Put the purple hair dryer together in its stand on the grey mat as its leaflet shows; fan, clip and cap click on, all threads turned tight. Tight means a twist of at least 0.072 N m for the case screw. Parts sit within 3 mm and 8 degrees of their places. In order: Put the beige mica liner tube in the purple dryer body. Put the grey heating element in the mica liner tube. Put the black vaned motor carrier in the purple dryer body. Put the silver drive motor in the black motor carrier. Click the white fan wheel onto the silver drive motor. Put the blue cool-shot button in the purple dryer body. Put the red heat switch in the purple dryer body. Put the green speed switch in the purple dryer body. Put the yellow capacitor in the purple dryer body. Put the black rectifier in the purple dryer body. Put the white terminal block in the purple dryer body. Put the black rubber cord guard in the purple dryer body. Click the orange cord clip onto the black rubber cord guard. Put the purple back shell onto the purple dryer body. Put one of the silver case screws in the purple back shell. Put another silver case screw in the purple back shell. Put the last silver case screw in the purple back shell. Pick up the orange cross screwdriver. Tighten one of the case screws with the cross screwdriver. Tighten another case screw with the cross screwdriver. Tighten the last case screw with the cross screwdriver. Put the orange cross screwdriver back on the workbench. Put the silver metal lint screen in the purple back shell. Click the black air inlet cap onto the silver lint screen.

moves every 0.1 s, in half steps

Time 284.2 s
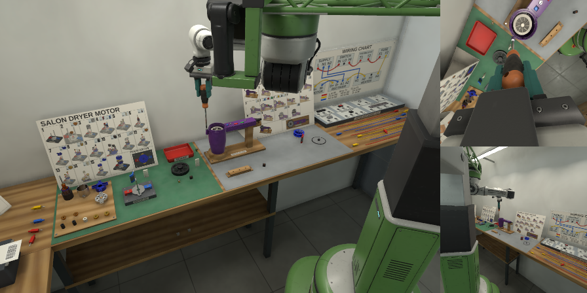C534 R478621520500600500597500476033e563574525

R506502500500388498500
R506502500500388500500e506500500
R504498502500388500500
R504498502500388500500e504494500
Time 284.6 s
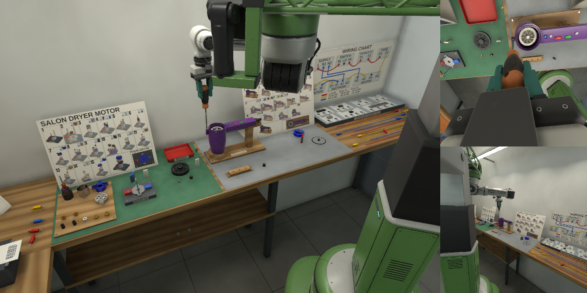C534 R479622521500600500584500554033e564574525

R502496504500388500500
R504500504500388500500
R500500506500388500500e504504498
R500500506500388500500
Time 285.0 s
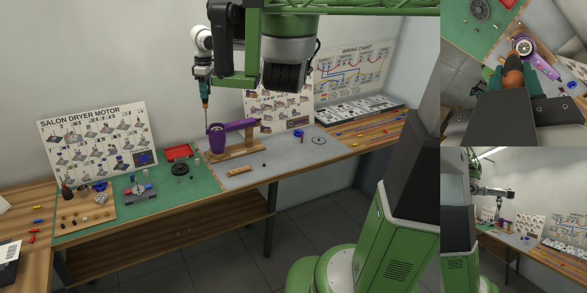C534 R479621522500600500518500598033e565574524

R500500504500388500500
R498502504500388500500e500496502
R498498504502396500500
R498502502500434500500
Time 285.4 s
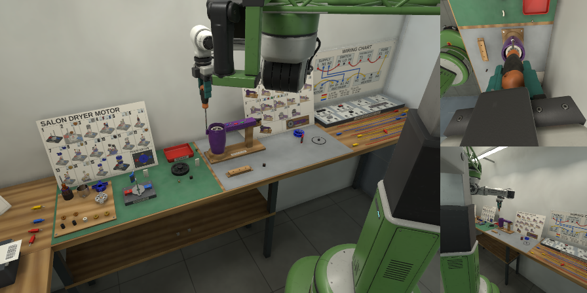C534 R479622523500600500442500582033e564574524

R500504500500482502500
R502508498500538500500
R502504496500582500500
R502502496500602500500e504504498
